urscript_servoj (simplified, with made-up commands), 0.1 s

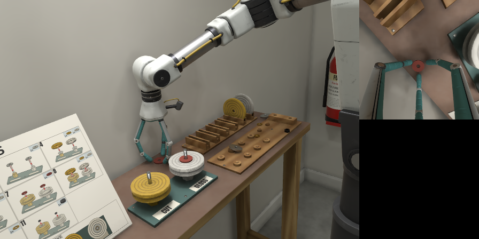R joints 80 6 -110 78 82 -67 -45, 591 77 8, 2 1 -100, -50 87 0, 45, tips 0 -29 200, 25 15 199, -25 14 199. Torso joints 483. Base. Camera -159 565 515, 72 -57 -39, -65 -75 -10
servoj([1.3966, 0.1132, -1.9135, 1.3672, 1.4351, -1.1699, -0.7768])
rq_move(190)
set_thumb([0.000, -0.029, 0.200])
set_index([0.025, 0.015, 0.199])
set_middle([-0.025, 0.014, 0.199])
set_torso([0.483])
set_base([0.000, 0.000, 0.0000])

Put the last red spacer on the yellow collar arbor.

servoj([1.3883, 0.1100, -1.9166, 1.3577, 1.4290, -1.1633, -0.7790])
rq_move(201)
set_thumb([0.000, -0.024, 0.200])
set_index([0.021, 0.012, 0.199])
set_middle([-0.021, 0.012, 0.199])
